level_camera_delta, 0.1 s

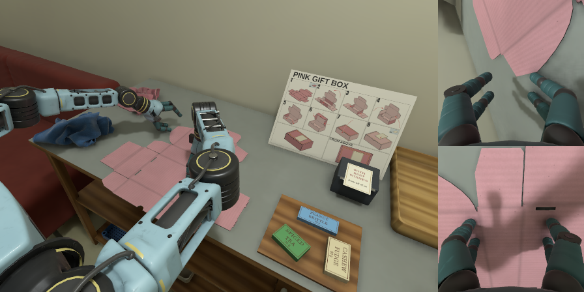R -25 599 618, 0 100 0, -50 0 -87, 112, tips 18 -64 131, 19 64 131, -19 65 131, -19 -64 131. L -168 572 869, 65 66 38, -57 75 -34, 59, tips 18 38 131, 19 -38 131, -19 -38 131, -19 38 131. Base. Camera 614, 3 63 78, 100 -5 0

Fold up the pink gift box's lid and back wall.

R500509500500499500486t500503501i500497501m500497501r500501500 L510500494500500500499t501500500i500500500m500500500r500500500 B500500501
